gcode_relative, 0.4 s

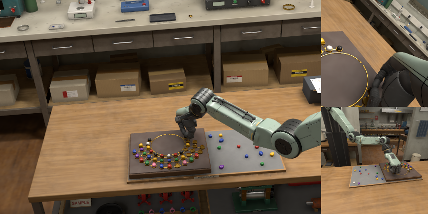R 775 293 49, 0 0 -100, 100 0 0, 0, tips 22 46 129, 25 63 131, 8 52 90, -14 48 79. Camera -637 890 1216, 78 -28 -56, -38 -92 -7

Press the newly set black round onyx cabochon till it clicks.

G91 G1 X-1.9 Y-0.4 Z-12.9 A0.0 B0.0 C0.0 S0.3
M100 (thumb) 0.7 3.7 -3.0
M100 (index) 0.7 -5.0 -3.4
M100 (middle) 0.3 -1.0 -3.2
M100 (ring) 0.0 0.0 -2.6
